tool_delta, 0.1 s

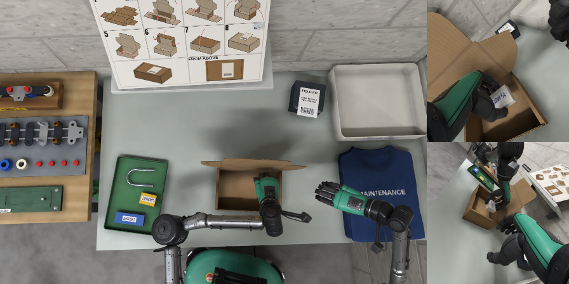R 384 1044 19, -16 97 20, -93 -21 30, 60, tips 15 9 124, 21 84 125, 4 85 125, -13 85 122, -28 87 109. L 191 1094 54, 0 100 0, -7 0 -100, 40, tips 16 -15 125, 21 -70 126, 4 -69 125, -13 -68 121, -28 -65 109. Base. Camera 1211, 0 98 20, 100 0 0

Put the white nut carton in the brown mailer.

R500500500500500500501t500500500i500500500m500500500r500500500 L501500527500500499485t500486498i500510498m500504499r500502500l500500500 B500500500
